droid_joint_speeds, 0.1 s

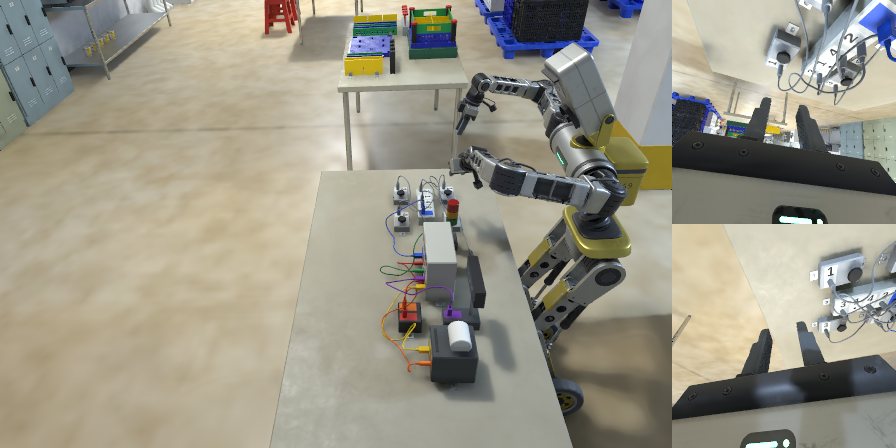R joints 98 96 -80 115 91 -89 20, 373 -440 237, 33 0 -94, -1 100 0, 34. L joints 107 8 -108 99 89 -30 18, 409 -172 197, 18 -68 -71, 98 21 4, 34. Torso joints 394. Base. Camera 676 1471 1208, 10 -79 -60, -100 -7 -7

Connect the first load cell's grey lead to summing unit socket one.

[0.00, 0.00, 0.00, 0.00, 0.00, 0.00, 0.00, 0.70, 0.46, 0.54, 0.17, 0.54, 0.37, -0.57, 0.00, 0.69, -0.001, 0.000, 0.000, 0.00]
